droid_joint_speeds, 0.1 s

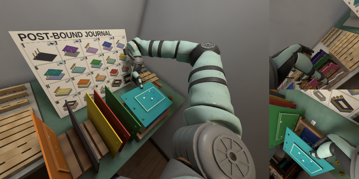R joints 118 89 -113 90 -92 140 156, 392 -350 118, -96 27 -8, 12 14 -98, 0, tips 14 36 104, 17 47 106, 4 45 105. L joints 92 105 -31 134 132 -105 92, 431 270 233, 0 0 -100, -100 0 0, 81, tips 13 10 103, 18 -89 104, 3 -90 105. Torso joints 111. Base. Head -44 32. Camera 223 -63 411, 41 -59 -69, -66 -72 22

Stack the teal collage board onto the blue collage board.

[-0.06, -0.01, 0.01, 0.01, 0.04, -0.08, 0.03, 1.00, 0.000, 0.000, 0.000, 0.000, 0.000, 0.000, 0.000, 0.000, 0.000, 0.00, 0.00, 0.00, 0.00, 0.00, 0.00, 0.00, 0.00, 0.000, 0.000, 0.000, 0.000, 0.000, 0.000, 0.000, 0.000, 0.000, 0.000, 0.000, 0.000, 0.00, 0.00, 0.00]
